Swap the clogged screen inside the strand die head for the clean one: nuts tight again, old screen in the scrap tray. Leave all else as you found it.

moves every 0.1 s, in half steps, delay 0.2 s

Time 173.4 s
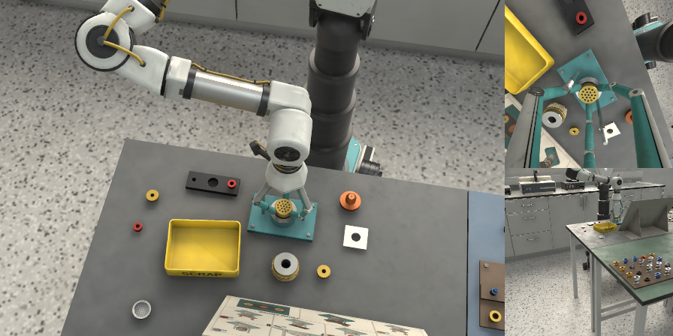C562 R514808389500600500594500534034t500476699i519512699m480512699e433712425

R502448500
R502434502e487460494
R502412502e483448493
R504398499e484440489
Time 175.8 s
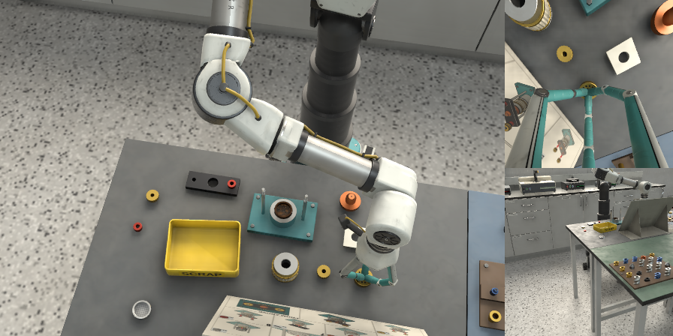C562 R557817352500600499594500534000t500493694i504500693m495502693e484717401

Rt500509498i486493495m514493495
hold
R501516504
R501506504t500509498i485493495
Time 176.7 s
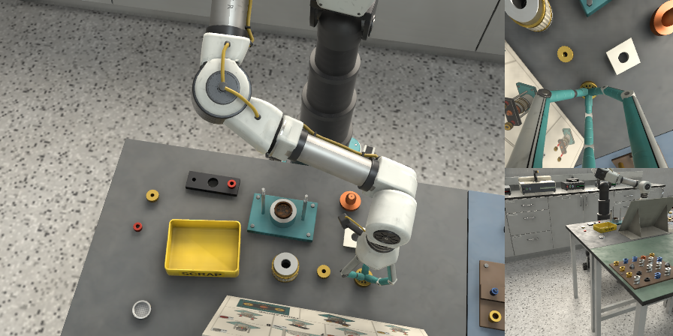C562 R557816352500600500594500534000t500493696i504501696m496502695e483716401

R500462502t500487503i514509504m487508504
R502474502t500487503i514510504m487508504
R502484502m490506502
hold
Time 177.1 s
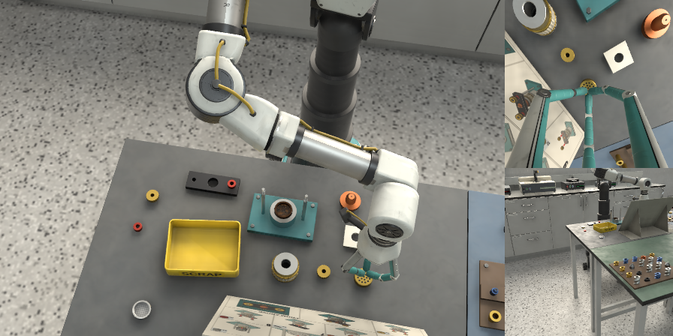C562 R557810353500600499594500534016t500484698i512506698m488506698e481713400

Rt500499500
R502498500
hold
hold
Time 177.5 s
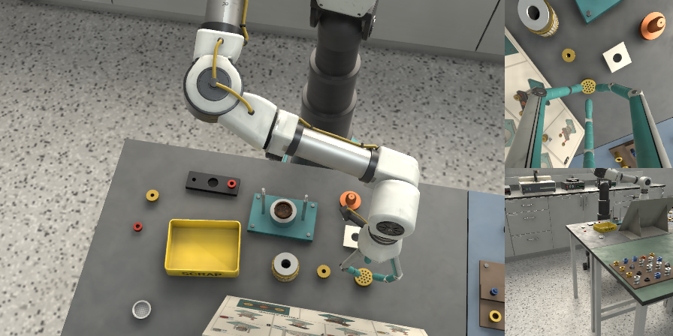C562 R557808353500600500594500534030t500479700i518511700m482510699e481713400

R482496511t500495500i505503500m495503500
R456492519t500493500i506503500m494504500
R420484529e412484515
R395472534
R378460538
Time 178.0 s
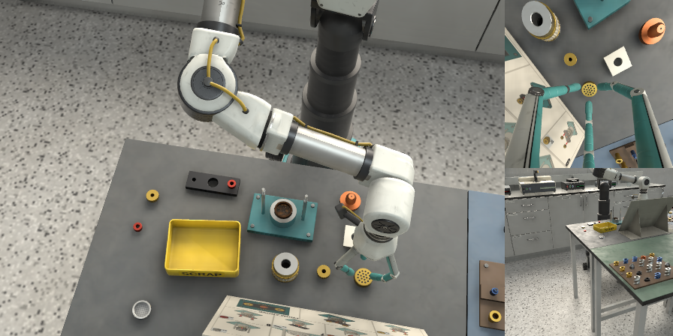C562 R551808355500600499594500534042t500472700i523514700m476514699e475712401

R373450541
R376440547
R385434557
R398432574e385450555
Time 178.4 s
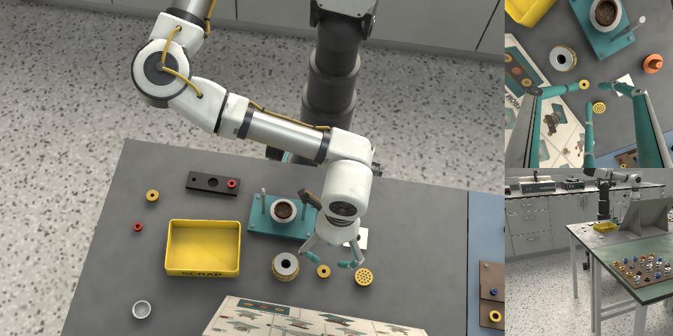C562 R532801361500600499594500534044t500472700i524514700m476514699e454707407

R414432589
R435440606
R455454616
R476480605
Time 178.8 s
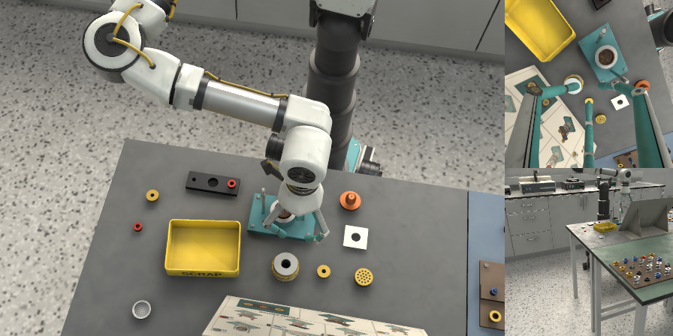C562 R517791373501600499594500534044t500472700i524514700m476514699e437700416

R492510584
R499554551
R503590527
R502608511
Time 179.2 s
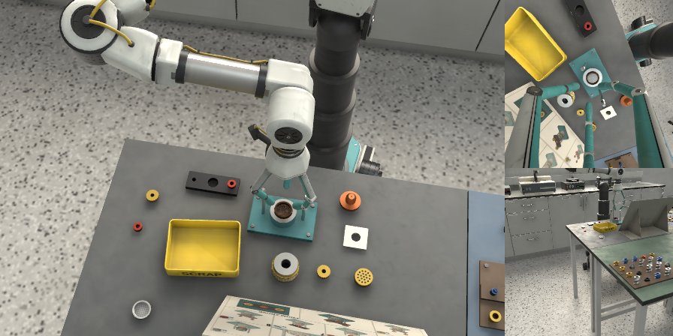C562 R513790387500600499594500534044t500472700i524514700m476514699e430701422

R503604505
R504580503
R502556500
R502530500
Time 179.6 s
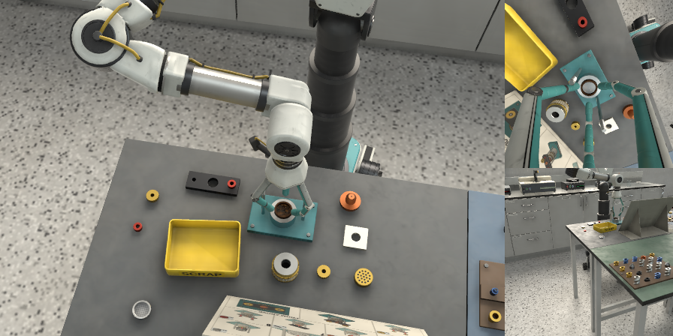C562 R513807389500600500594500534044t500472700i524514700m476514699e433710424

hold
Rt500503500i497499500m502499500
Rt500505500i496498500m504498500
Rt500501500
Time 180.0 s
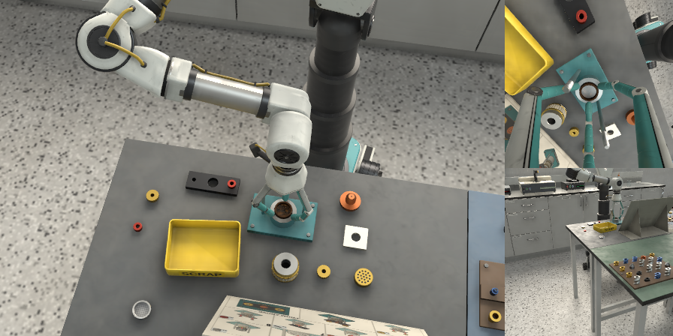C562 R514810389500600500594500534043t500472700i524513699m476514699e433712424

hold
Ri496498501m504498501
Ri501501501
R502504502
Rt500503499i496499499m503499499
Rt500507498i490496497m508495497
Rt500507498m509495497
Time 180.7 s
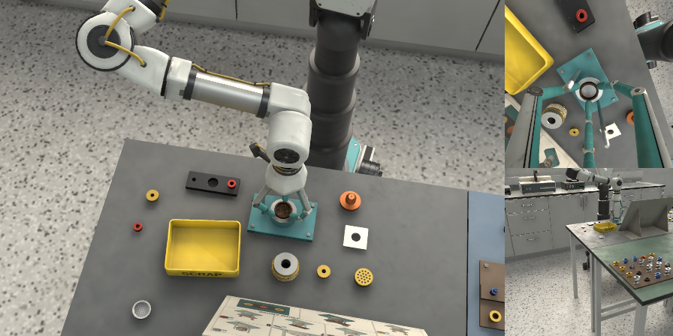C562 R514810388501600499594500534039t500473700i524512699m480512700e433712424

Ri491496498
Rm508496498
hold
R500502502
R500498502
R500494500
R500490500
R500486498
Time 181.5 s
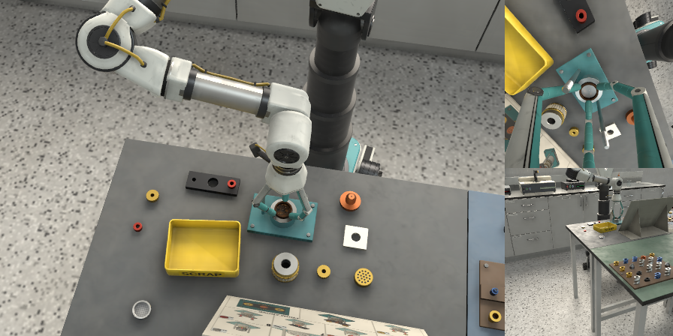C562 R514810389500600500594500534036t500475699i522512699m480511699e433712424

R500488490
R499492482i492494498m509496498
R501496474
R501500472
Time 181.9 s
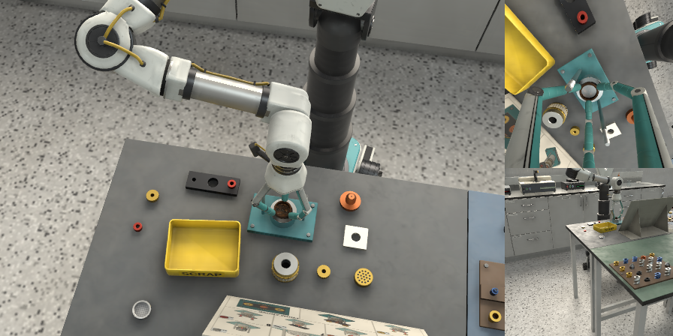C562 R513808388500600500594500534036t500475699i522512699m480511699e433711424

R500502478
R500504486
R501504494
hold
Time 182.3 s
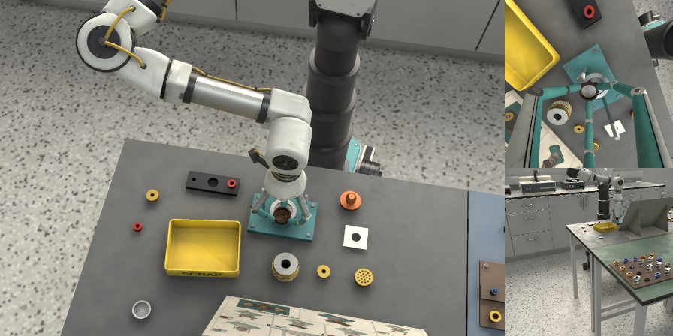C562 R513809384500600500594500534036t500475699i523511699m481511699e434711423

hold
Rt500504499i493497498m505497498
Rt500501500i497499500m502499500
Rt500499500i501500500m499500500
Rt500499500i501501500m499501500
Rt500498500i502501500m498501500
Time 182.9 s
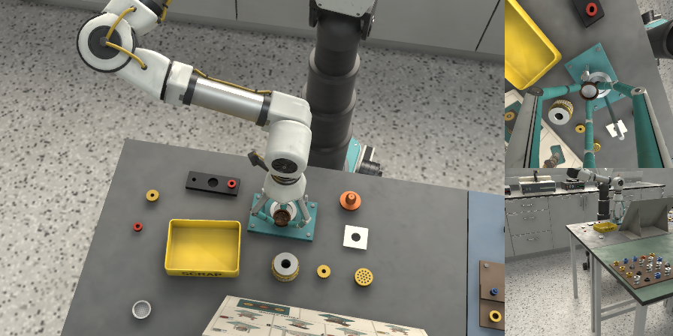C562 R513809383500600500594500534037t500474699i524512699m480512699e434711423

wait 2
R504504503i500501500m497502500
R504508503t500501500i497500500m502499500
R504508503t500503500i495499500m504497500
Rt500503501m504497500
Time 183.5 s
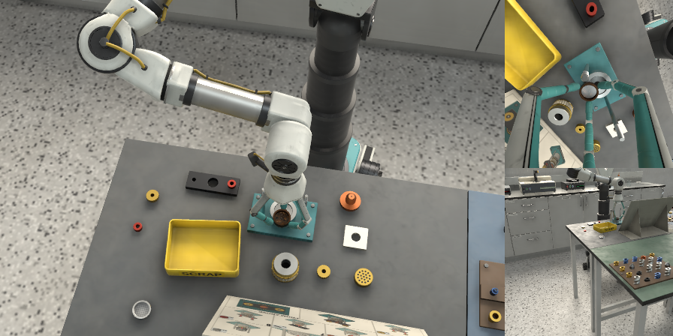C562 R513810383500600500594500534042t500472699i525513699m477514699e434712423

Rt500499501i496498500m499500500
R502500500t500503499i495497498m505497498
Rt500508497i490494496m511494496
Rt500509497i491495497m512494496
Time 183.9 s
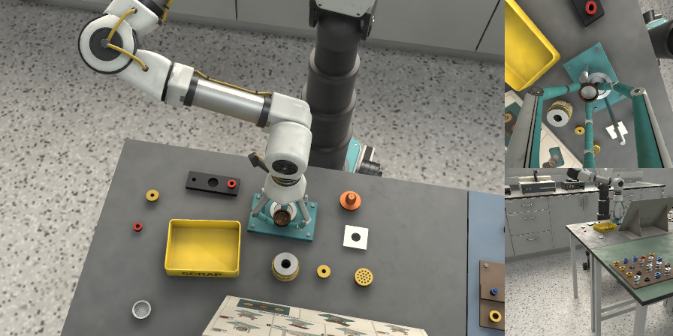C562 R513811383500600500594500534038t500473700i522512700m479512700e435712423

Rm511494497
Ri491495498
Rt500506499
Ri490494497
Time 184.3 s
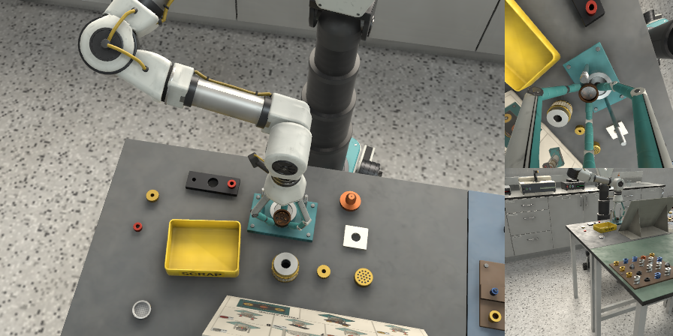C562 R513811383500600500594500534035t500475698i521512699m481512699e435712423

hold
Rt500508498i489494497
R502492500m511493497
R502464502i488494497e490476496
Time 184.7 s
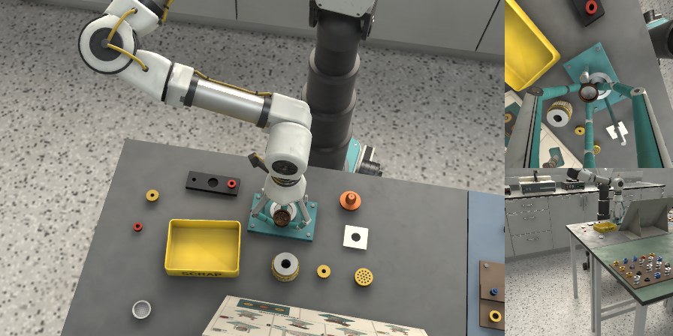C562 R513811383500600500594500534035t500475699i522511699m481511699e435712423

R502428502e483456495
R502390502t500509498m512493496e477436492
R500370500
R485382493500498500500i488493497m513492496
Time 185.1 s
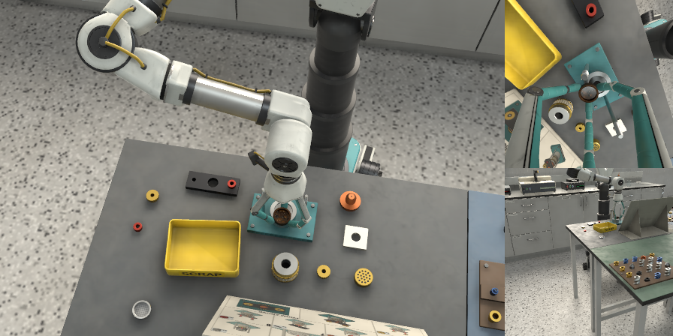C562 R513805383500600499594500534035t500475699i521511699m481511699e433707422

R464410484500496500500t500510498i486493496m514492496
R432448470502494500500t500511497i485492495m515491495
R404476455502492500500
R385502448502490500500t500510497
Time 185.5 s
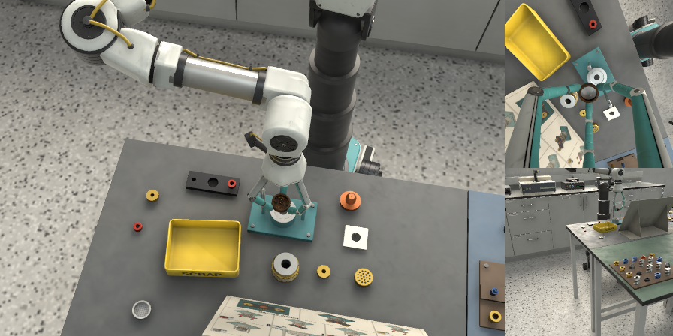C562 R510788382500600499594500535035t500475699i521512699m481511699e428697423

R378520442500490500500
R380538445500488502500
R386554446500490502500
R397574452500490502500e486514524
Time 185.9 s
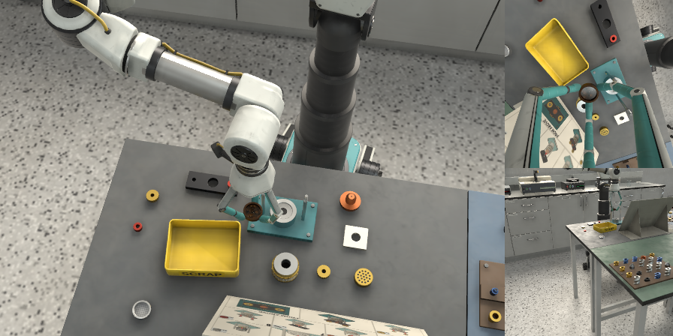C562 R492788373501600500592499540034t500475698i521512699m481511699e421695430

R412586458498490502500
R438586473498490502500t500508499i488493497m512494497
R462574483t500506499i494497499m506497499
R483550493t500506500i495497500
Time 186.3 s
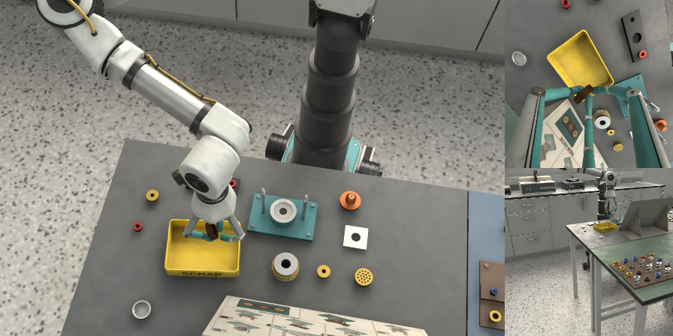C562 R476800366500600500589499545007t500485696i508504694m495503694e420698433

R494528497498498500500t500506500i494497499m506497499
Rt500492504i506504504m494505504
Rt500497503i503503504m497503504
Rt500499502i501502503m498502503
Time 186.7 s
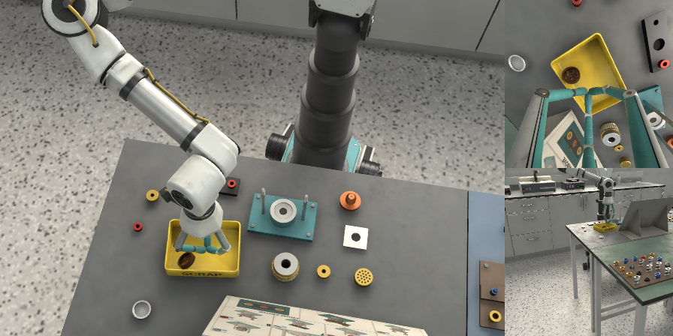C562 R472808364500600500588500547000t500491696i506502696m496501695e421701433

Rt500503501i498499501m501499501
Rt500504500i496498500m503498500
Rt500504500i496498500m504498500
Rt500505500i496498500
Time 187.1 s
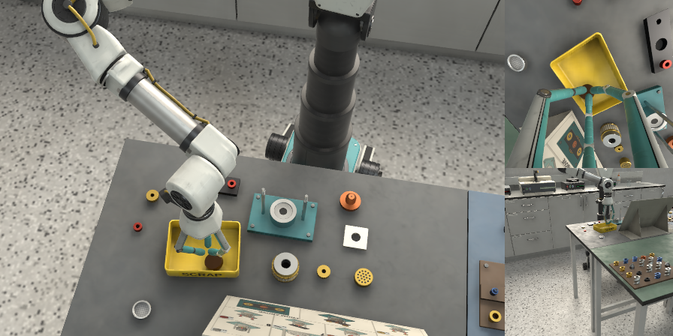C562 R472808364501600499588500547006t500488699i508504699m494503699e421701433

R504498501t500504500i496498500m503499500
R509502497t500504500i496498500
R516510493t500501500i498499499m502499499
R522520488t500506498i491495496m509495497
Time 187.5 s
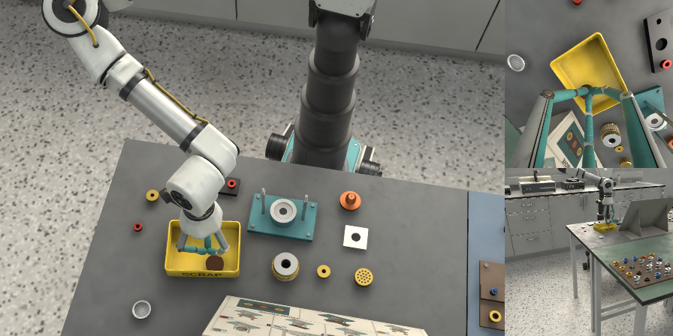C562 R472808364501600499588500547000t500493700i505503700m495503700e421701433

R527528486t500511496i485491493m515492494
R524534488t500514495i482490492m518490492
R518534491t500513495
R513528496
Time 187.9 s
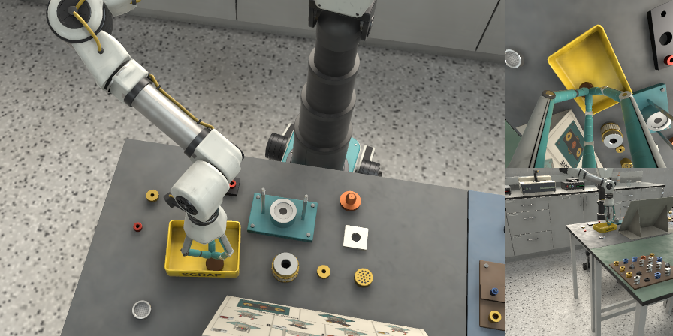C562 R475812362501600500588500547000t500494699i504502700m496502700e424704430

R506520499i483490492
R504512501
hold
R499502504
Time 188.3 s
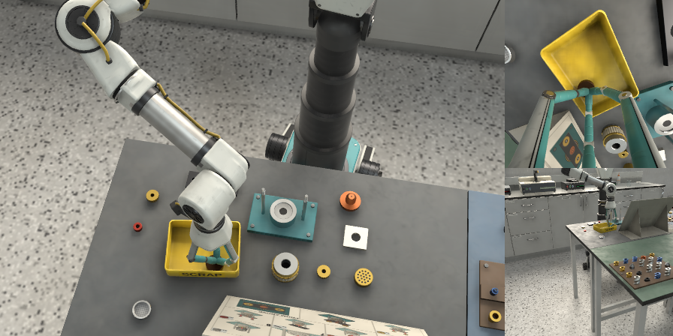C562 R477816361501600500588500547000t500495699i504502700m496502700e426707429

R497502508
R492502513
R487502516
R482502521
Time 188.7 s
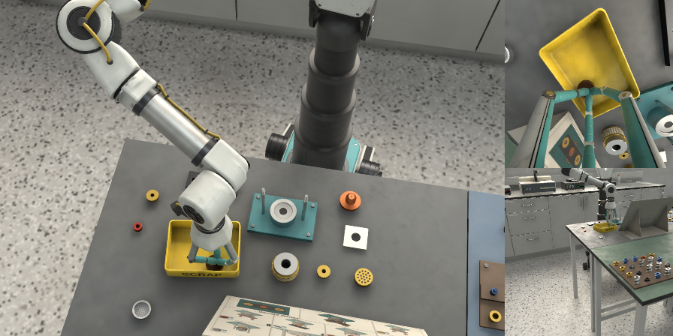C562 R477817361501600499588500547000t500495699i504503700m496502700e426707430

R482502523
R482502521
R487502518
R492498513
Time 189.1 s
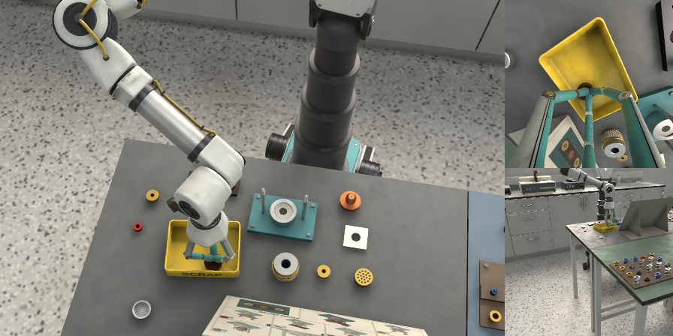C562 R474817364501600499588500547000t500495699i504502700m496502700e423706432

R494494509t500511495m517491492
R495490503t500503497i493496495m508496495
R494486499t500486500i510506499m490506499
R496486497t500476501i521513500m478513500
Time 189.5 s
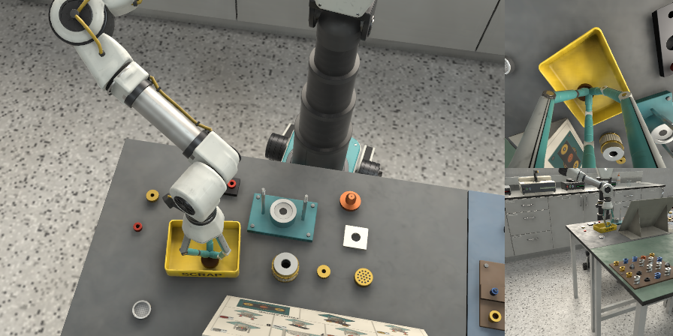C562 R472816366501600499588500547000t500495699i504502700m496502700e422706434

Rt500477501i522513501m478513501
hold
Rt500496500m495503500
hold
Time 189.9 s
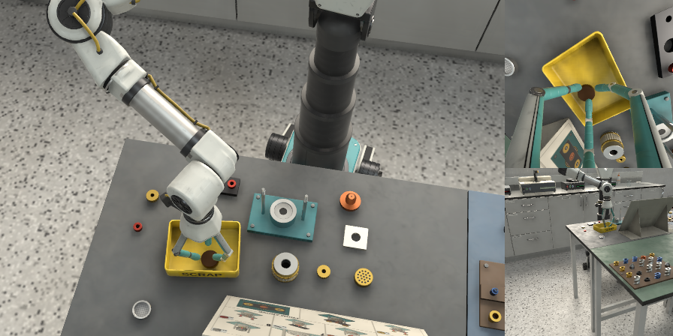C562 R471815365501600499588500547045t500471699i524514699m475514699e422705434

hold
R507500495
R510504490e511498486
R512508488
R510512490
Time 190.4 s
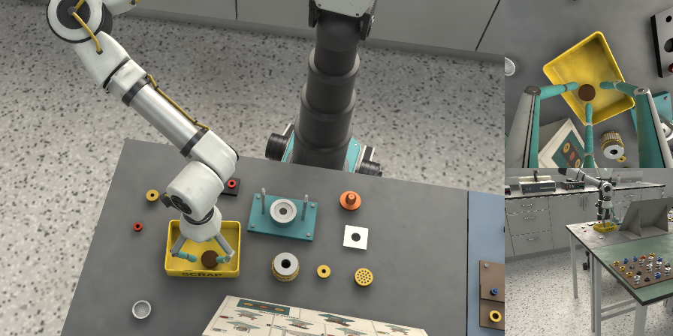C562 R472815365501600499588500547050t500469699i527516699m473515699e422705433

R507516495
R504520499
R504518501
R504514501
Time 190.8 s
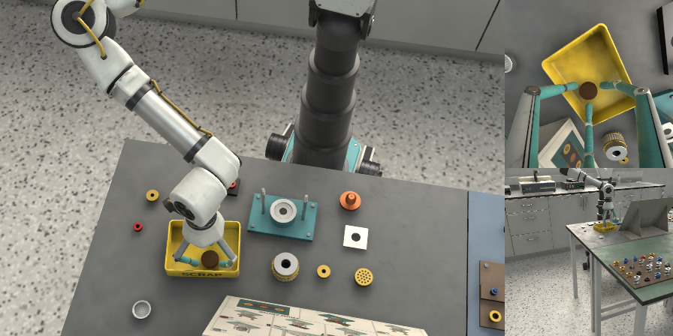C562 R473818363501600499588500547050t500469699i527516699m473515699e424706431

hold
hold
hold
Rt500505500i496498500m504498500
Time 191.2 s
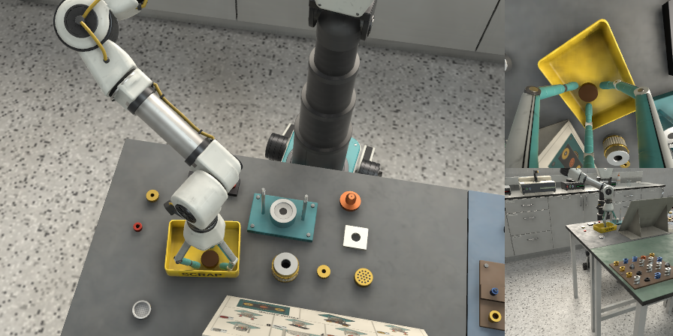C562 R473820363501600499588500547050t500469699i527516699m473515699e425707431

hold
Rt500505500m504498500
Rt500505500i496498500m504498500
Rt500505500m504498500
Rt500505500i497498500m504498500
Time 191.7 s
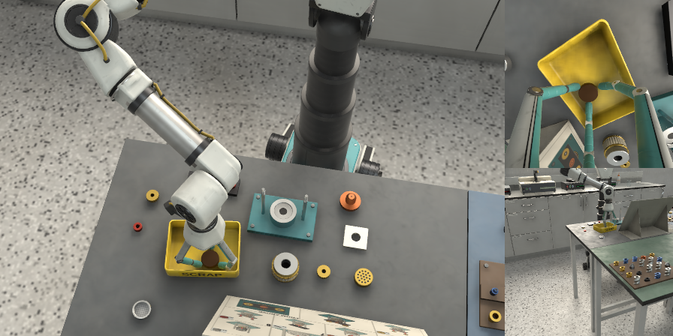C562 R473820363501600499588500547041t500474699i524514699m477513699e425707431

Rt500501500i499499500m502499500
Rt500505498i493496498m507495498
Rt500510497i487492496m513492496
R502500502t500513496i484491495m516490494
hold
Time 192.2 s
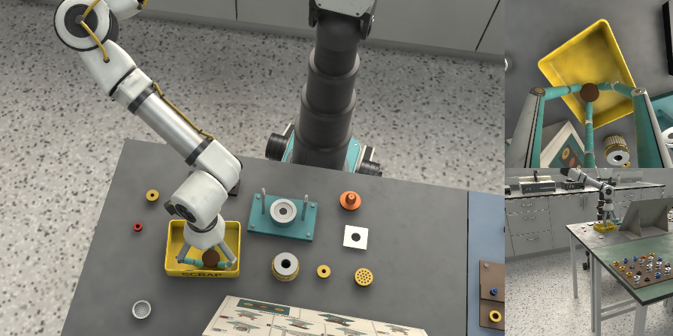C562 R473820363501600499588500547036t500477699i522513699m479513700e425707431

R502496502
R502490502t500511497
R502482502
R500472502
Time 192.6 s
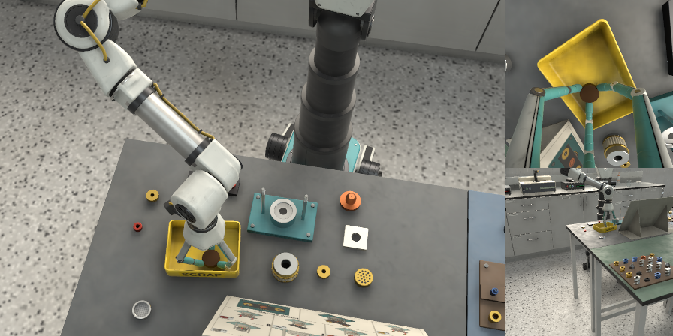C562 R473820363501600499588500547035t500478699i521513699m479512699e424707431

R497472504
R493476507
R490490508
R488502510
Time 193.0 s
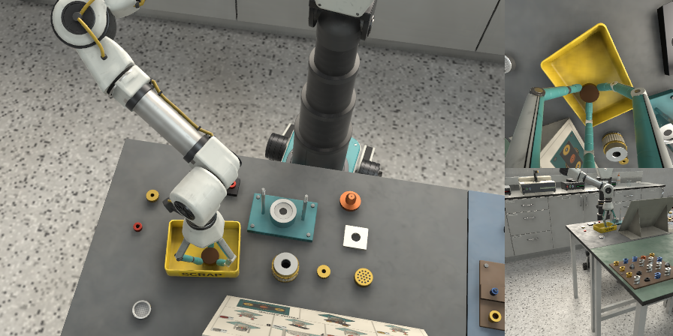C562 R472816364501600499588500547035t500478699i521513699m479512699e423705432

R490514508
R495518507
R497518504
R502514502
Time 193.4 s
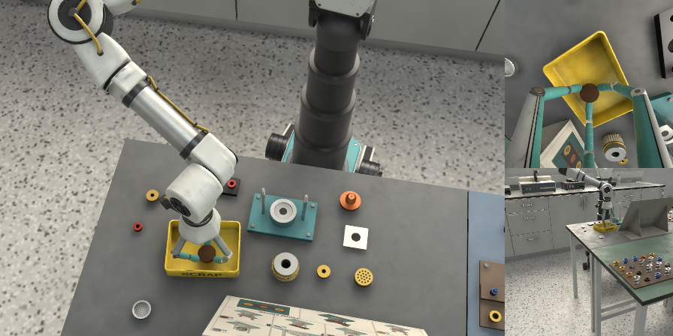C562 R470817365501600499588500547035t500478699i521513699m479512699e422706434

R502510502
hold
hold
hold
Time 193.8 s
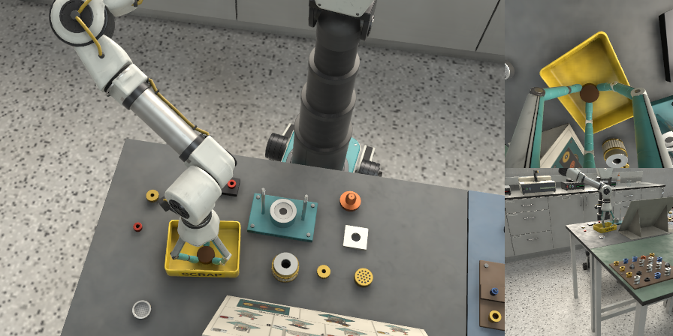C562 R470820365501600499588500547035t500478699i521513699m479512699e423707434

Rt500508498i489494497m512493497
Rt500503499i496498499m504498499
Rt500499500i501500500m499500500
Rt500499500i501501500m499501500
Rt500498500i502501500m498501500
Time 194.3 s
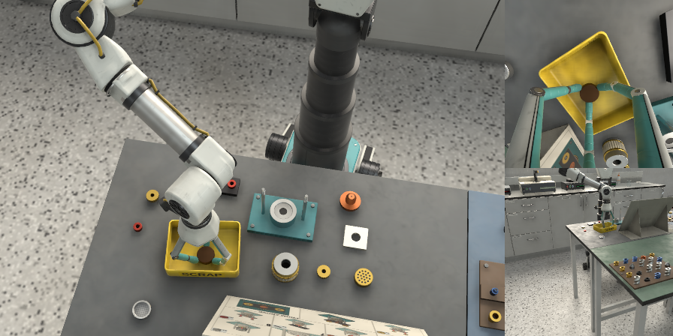C562 R470820365501600499588500547037t500476699i522513699m478513699e423707434

Rt500498500i502501500m498501500
Rt500497500i503502500m498501500
Rt500498500m498501500
R504496501m498501500
R504482501m498501500
R502464500
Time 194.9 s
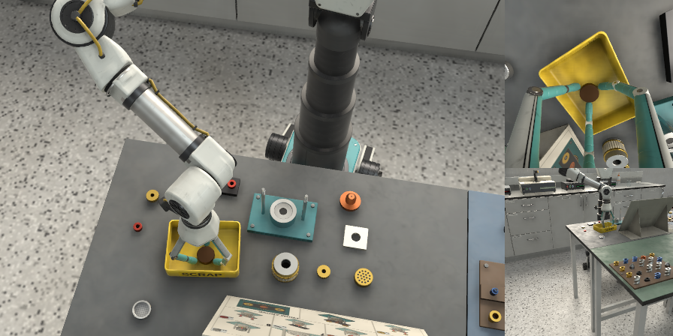C562 R470820365501600499588500547044t500473699i525515699m476514699e423707434

R502442500t500499500i500499500m500500501
R498430500t500496500i501500500m499501500
R490428490500502500500
R474434477502504500500i501501501
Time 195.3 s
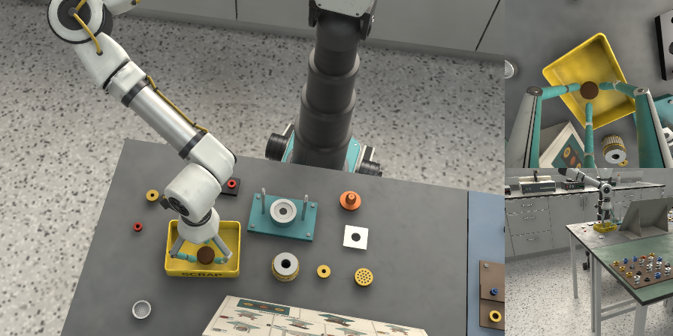C562 R470814365501600499588500547045t500472699i526515699m474515700e421704434

R453448455502506500500m499500500e495464491
R432464433500508500500
R416480421500510500500
R410494413500510500500
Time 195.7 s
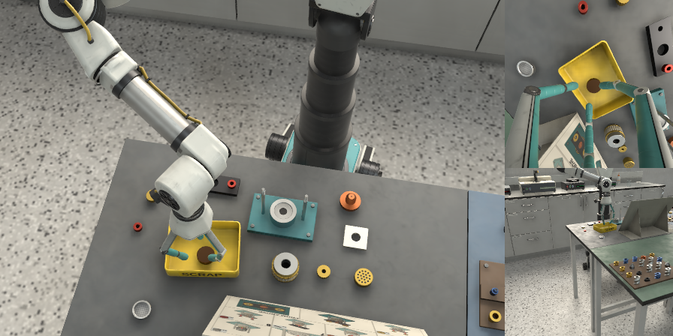C562 R465805361501600499589500545049t500469699i527516700m473516699e420698434

R408508411500512502500
R410520411500510502500
R415536418500510502500
R423548428498510502500
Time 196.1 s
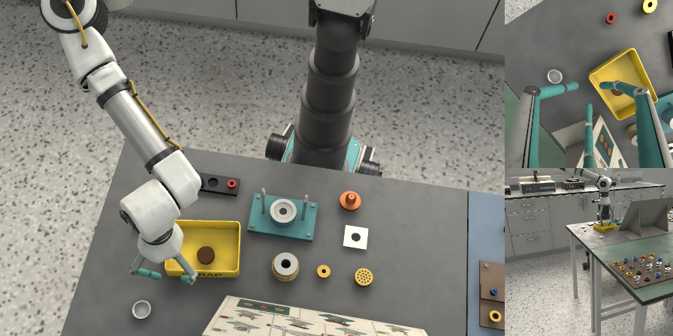C562 R451805347501600500592499540050t500469699i527516700m473515699e424699428

R442554447498508502500
R463552467498508502500e546532467
R482536485
R493520493
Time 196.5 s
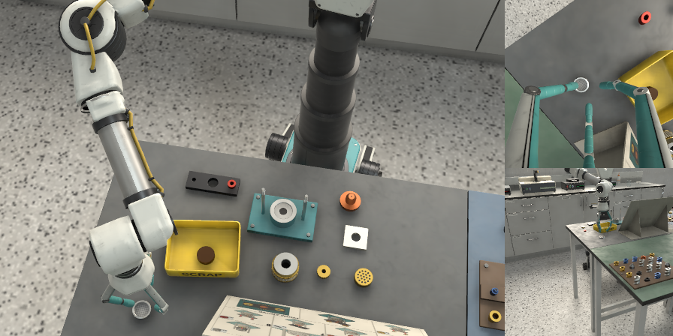C562 R439812336501600500593499536050t500469699i527516700m473515699e433705421

hold
hold
hold
hold
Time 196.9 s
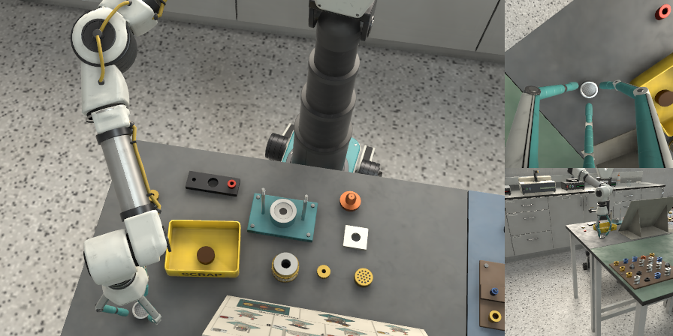C562 R437816335501600500594499534050t500469699i527516700m473515699e434706420

R504502503
R501508504
R501516504
R502518502
R504518503
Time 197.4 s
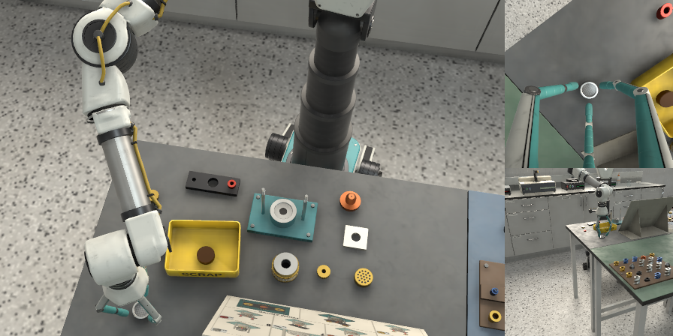C562 R437817335500600499594500534050t500469699i527516700m473515699e435706420

R504512501
R502506502
hold
hold
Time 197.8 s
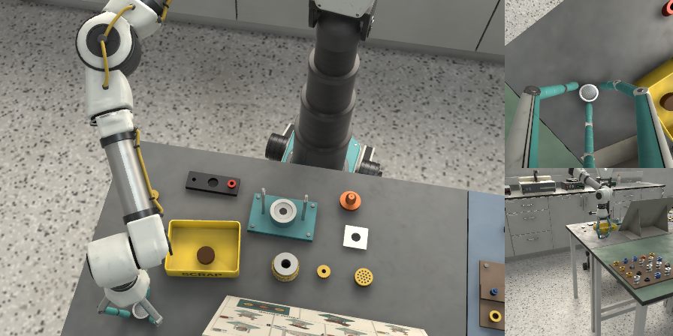C562 R437820335501600500594500534050t500469699i527516700m473515699e436708419

Rt500502500i497498500m502499500
Rt500504500i496497500m504498500
Ri495497500
Rt500504500i495497500m504498500
Rt500504500i495497500m504498500
